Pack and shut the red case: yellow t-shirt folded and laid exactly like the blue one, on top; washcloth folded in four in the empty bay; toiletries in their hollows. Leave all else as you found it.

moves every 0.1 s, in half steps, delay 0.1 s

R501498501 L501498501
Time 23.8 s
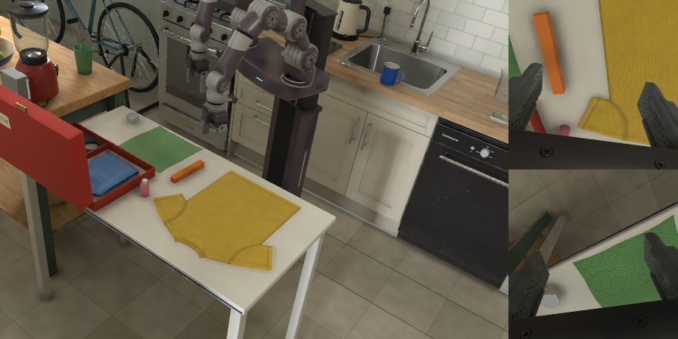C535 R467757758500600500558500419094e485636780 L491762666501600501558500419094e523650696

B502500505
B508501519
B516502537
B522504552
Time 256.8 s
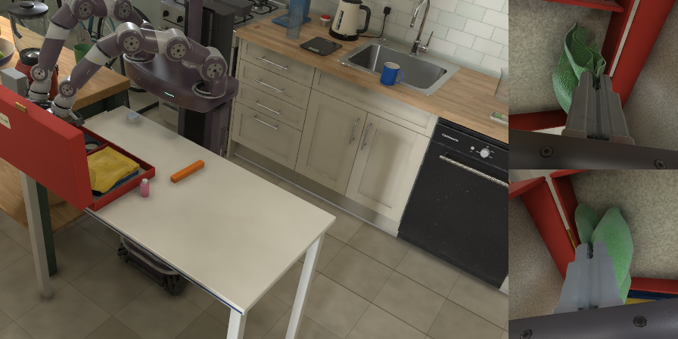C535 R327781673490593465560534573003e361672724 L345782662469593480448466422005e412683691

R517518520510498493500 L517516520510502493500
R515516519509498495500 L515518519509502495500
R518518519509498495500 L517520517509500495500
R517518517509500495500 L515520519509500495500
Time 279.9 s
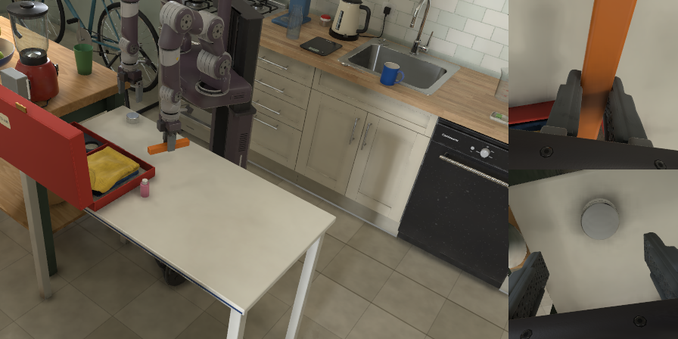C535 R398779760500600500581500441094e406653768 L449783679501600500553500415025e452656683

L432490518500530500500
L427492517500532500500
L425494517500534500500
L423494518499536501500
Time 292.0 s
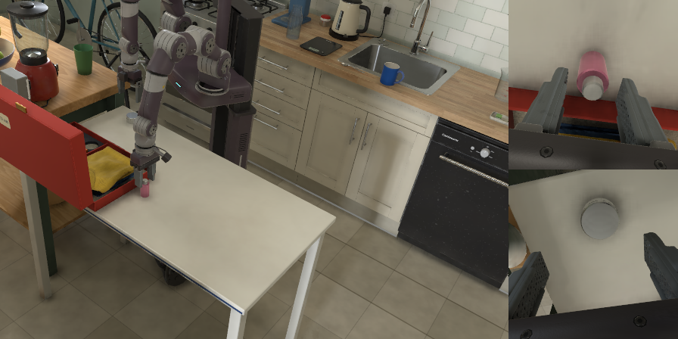C535 R398779760500600500581500441094e406653769 L435795635500600500441501419049e450674661

L500532503
L500512503
hold
L501496501
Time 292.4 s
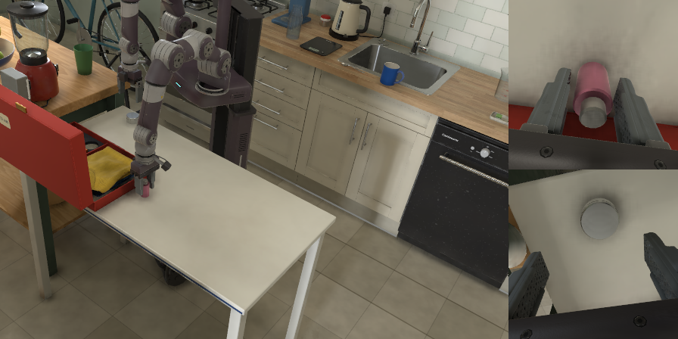C535 R398779760500600500581500441094e406653769 L435802635500600500441500419044e449680659

hold
L501498501500500500495
hold
L500498503499500499495
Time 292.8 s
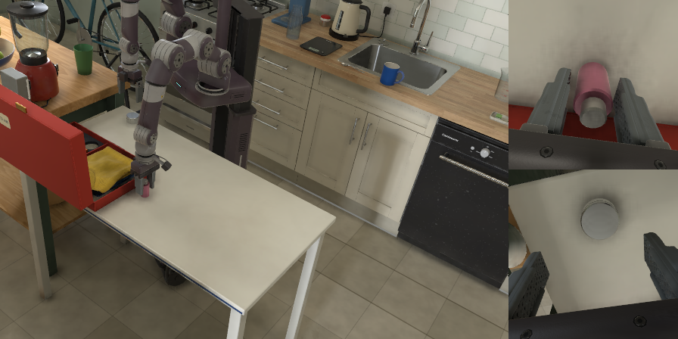C535 R398779760500600500581500441094e406653769 L435802635500600500441500419044e449680659

L500498503499500499495
L500498503500500500500
L501498501500500500495
hold
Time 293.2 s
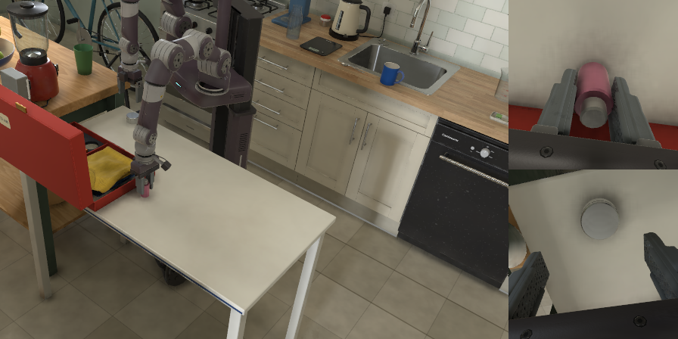C535 R398779760500600500581500441094e406653769 L435802635501600500441500419034e449680659

L500496503500500500495
hold
L500498503500500500495
L501498501500500500504
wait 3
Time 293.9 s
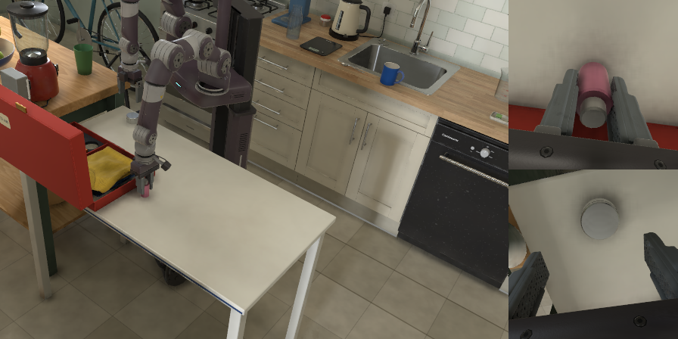C535 R398779760500600500581500441094e406653769 L435802635501600500441500419031e449680659

L500472503499500501500
L500446503
L501436504
L501440507501502501500
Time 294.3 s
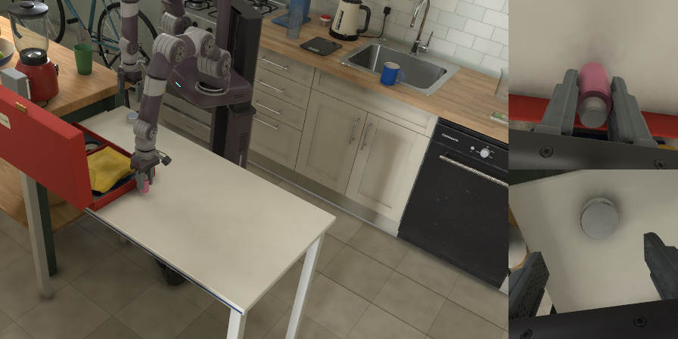C535 R398779760500600500581500441094e406653769 L435795635500600499441499419031e450675661

L494442511
L483444519
L467450535
L452454546
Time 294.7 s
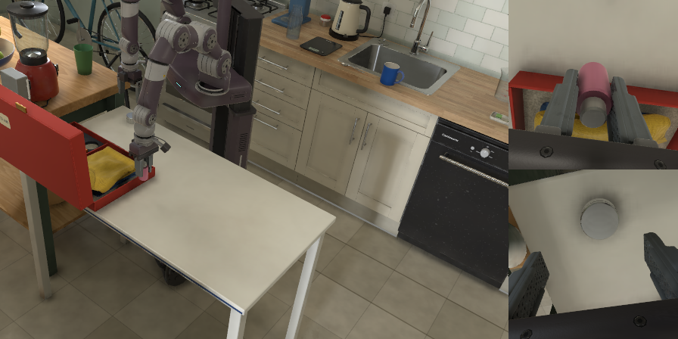C535 R398779760500600500581500441094e406653769 L433784638499600499440499420031e451666666

L446470551
L446484554
L444496554
L444498554
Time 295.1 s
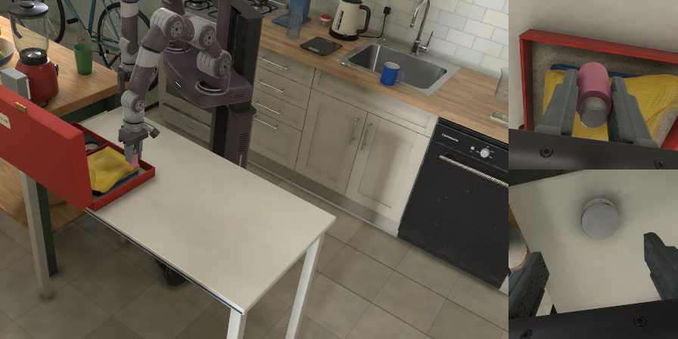C535 R398779760500600500581500441094e406653769 L422778649500600499441499420031e446660675

L441500557
L438498559
L435498559
L434500561
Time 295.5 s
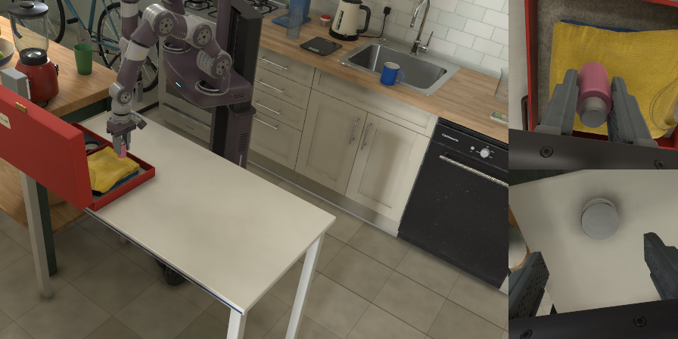C535 R398779760500600500581500441094e406653769 L409778660500600499440499420031e438661682

L433500564
L433500564
L432500562
L432500562
